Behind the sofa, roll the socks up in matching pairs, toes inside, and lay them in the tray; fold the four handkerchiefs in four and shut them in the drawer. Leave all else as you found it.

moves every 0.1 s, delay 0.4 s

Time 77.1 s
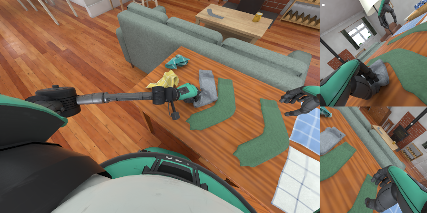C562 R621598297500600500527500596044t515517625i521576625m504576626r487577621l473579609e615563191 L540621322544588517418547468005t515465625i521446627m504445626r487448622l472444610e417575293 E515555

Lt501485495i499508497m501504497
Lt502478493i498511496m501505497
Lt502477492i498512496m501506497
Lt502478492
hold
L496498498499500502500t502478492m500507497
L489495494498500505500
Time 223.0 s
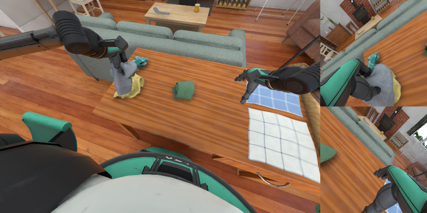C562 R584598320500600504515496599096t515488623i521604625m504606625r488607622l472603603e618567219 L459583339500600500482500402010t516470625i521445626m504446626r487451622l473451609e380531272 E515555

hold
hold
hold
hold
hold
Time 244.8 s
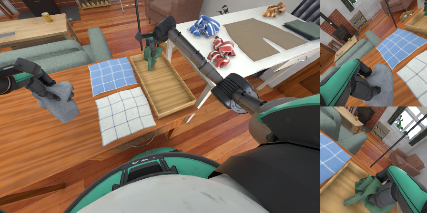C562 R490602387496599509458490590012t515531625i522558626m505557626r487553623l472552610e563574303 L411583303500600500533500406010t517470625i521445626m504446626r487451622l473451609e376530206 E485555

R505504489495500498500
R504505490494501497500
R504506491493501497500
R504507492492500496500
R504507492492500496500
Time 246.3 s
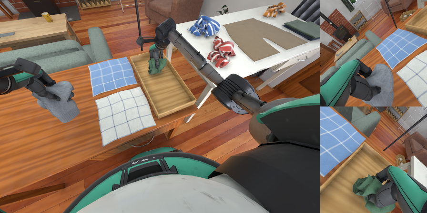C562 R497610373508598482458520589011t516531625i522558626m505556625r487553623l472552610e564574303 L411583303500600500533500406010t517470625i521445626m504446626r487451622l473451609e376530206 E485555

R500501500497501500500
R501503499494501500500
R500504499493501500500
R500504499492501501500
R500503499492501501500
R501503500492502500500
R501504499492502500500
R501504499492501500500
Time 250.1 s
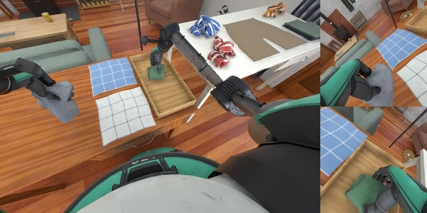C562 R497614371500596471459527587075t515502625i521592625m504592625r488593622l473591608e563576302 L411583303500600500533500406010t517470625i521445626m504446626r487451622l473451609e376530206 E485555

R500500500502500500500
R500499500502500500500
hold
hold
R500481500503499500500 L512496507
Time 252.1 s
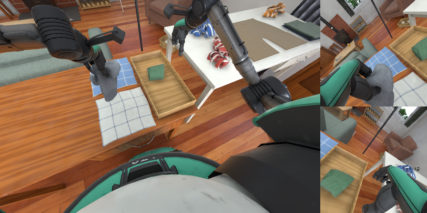C562 R525580371499600498478502598075t515502625i521592625m504592625r488593622l473591608e585571298 L452579329498600504535504406010t517470625i521445626m504446626r487451622l473451609e388520256 E485555

R537497496499505500500 L542502520502500500500e537501527
R537496496500505500500 L542501520e540502525
R538497495500505500500 L540502519502500500500e538504521
R539497495500505499500 L538502519503500500500e539503518
R539498494499505499500 L536503517
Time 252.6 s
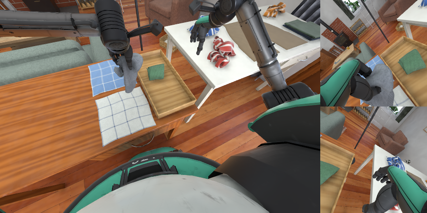C562 R546577369499600500489500599075t515502625i521592625m504592625r488593622l473591608e599568290 L473578340497600506534506406010t517470625i521445626m504446626r487451622l473451609e405519274 E485555

R539498494499505500500 L533505515502500501500
R540499494500505500500 L528508513503500501500
R541499494500506500500 L525512511
R541499494500506500500 L522517510503499500500e525520506
R539499494500505499500 L519519508503499500500m501508497e520527504
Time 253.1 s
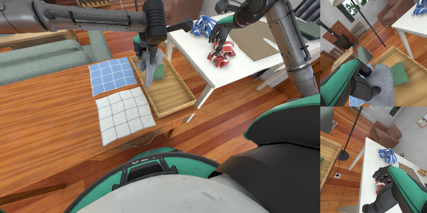C562 R566576367500600500498500600075t515502625i521592625m504592625r488593622l473591608e609564280 L494580350497600508534509406010t517470625i521445626m503446626r487451622l473451609e426521284 E485555

R525500496500503499500 L511514504502499500500e512520502
Le505508501
L499500500i499514495
hold
hold
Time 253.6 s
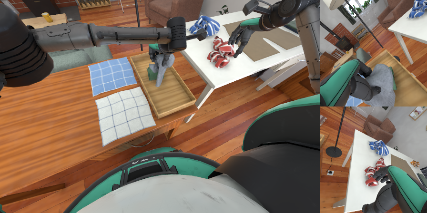C562 R588576364499600500508500600075t515502625i521592625m504592625r488593622l473591608e615564270 L506588356495599512535513407010t517470625i521445626m504446627r487451622l473451609e440529288 E485555

Lt500477493
hold
hold
hold
L501505499e501509500
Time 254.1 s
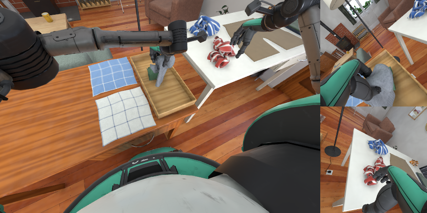C562 R589576363500600500508500600075t515502625i521592625m504592625r488593622l473591608e616564269 L506588356495599513536514408010t517470625i520445626m504446627r487451622l473451609e441531288 E485555

L502511498500499500500e501518499
L502514496e502519499
L502512495e501515499
L503510494500499500500e502513499
L503508493499499500500e502512499
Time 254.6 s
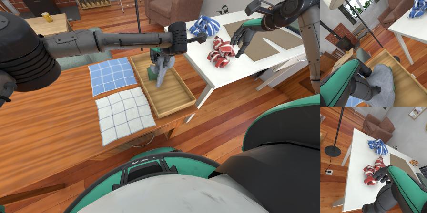C562 R589576363500600500508500600075t515502625i521592625m504592625r488593622l473591608e616564269 L506590356495599513536514408009t517470625i520445626m504446627r487451622l473451609e441533288 E485555

L504506491498499499500e501511499
L504505489498499499500e501511498
L505504488498499499500e501513498
L506504488497500499500e502510498
L506506488497500499500
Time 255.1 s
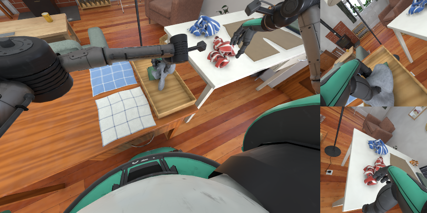C562 R589576363500600500508500600075t515502625i521592625m504592625r488593622l473591608e616564269 L508595353495599512537513408010t517470625i520445626m504446627r487451622l473451609e442541288 E485555

L505504489497500499500
L505506488496500499500
L505506489495500498500
L505507490495500498500
L504507490495500498500
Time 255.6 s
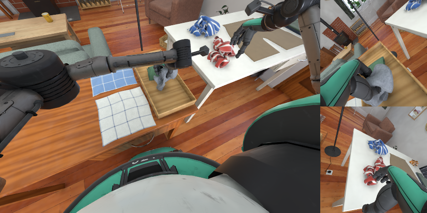C562 R588576363500600500508500600075t515502625i521592625m504592625r488593622l473591608e615564269 L511599347497600507539508408010t517470625i520445626m504446627r487451622l473451609e443546287 E485555

L504507490495500498500
L504507491495500498500
L504507491494500498500
L504508491494500497500
L504508492493500497500e500501500
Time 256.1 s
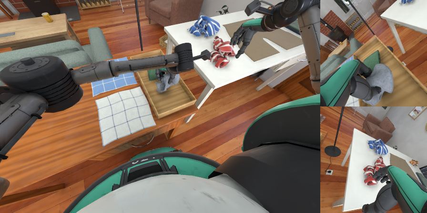C562 R588576363500600500508500600075t515502625i521592625m504592625r488593622l473591608e615564269 L513602341500600498539498408010t517470626i520445626m504446627r487451622l473451609e443549286 E485555

L503508493492500496500e500499501
L503508493491500496500e500501500
L503508494492500496500
L502505496495500498500
hold
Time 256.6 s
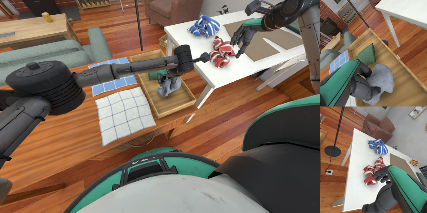C562 R589576363500600500508500600075t515502625i521592625m504592625r488593622l473591608e615564269 L516607336505599487539486409010t517471626i520445626m504446627r487451622l473451609e444551286 E485555

hold
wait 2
L499501500498500500500
L500502500495501500500
L500504500492501500500
L500504499491501500500
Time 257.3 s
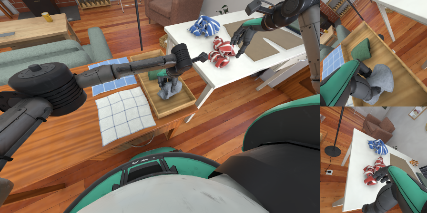C562 R589575363500600500508500600075t515502625i521592625m504592625r488593622l473591608e616564269 L517609333509597478538476411010t517471626i520446626m504447627r487451622l473451609e444552285 E485555

L500504500492501500500
L501504500492502500500
L500504499492502500500
L500504499492501501500
L501505500492501501500
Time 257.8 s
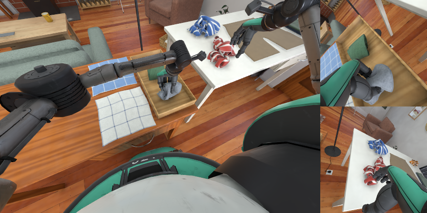C562 R589575363500600500508500600075t515502625i521592625m504592625r488593622l473591608e615564269 L517611333509594467537466413009t517471626i520446626m504447627r487451622l473451609e446553285 E485555

L501505500491501500500
L500503499493501500500
hold
hold
hold
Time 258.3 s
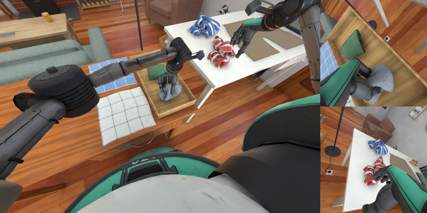C562 R589575363500600500508500600075t515502625i521592625m504592625r488593622l473591608e616564269 L517614332507588453535454419009t517471626i520446626m504447627r487451622l473451609e451553285 E485555

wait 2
L500500500
hold
L500500500501500500500t500480494i500509497m500503498r500498501l498497501
L500500500502500500500t499499498i501490501m500488500r499483503l496485503
L500500499502500501500t498520500i501470501m500469501r499467502l497466501
L500499499502500501500t498528499i500468499m500467499r499465500l501462498
L500499499503500501500t499529499i500474498r501477498l503472496
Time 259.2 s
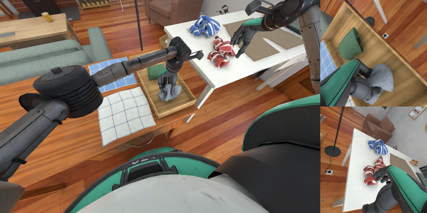C562 R589575363500600500508500600075t515502625i521592625m504592625r488593622l473591608e616564269 L517614332506586449534450420009t517471626i520446626m504447627r487451622l473451609e454553285 E485555

L500500500503500501500t500514499i500486498m500487498r502490498
L500500499503500501500t500504499i500494499r502492498l502495498
Lr501494499
L500499500502500501500t500499500
L500499500503500501500
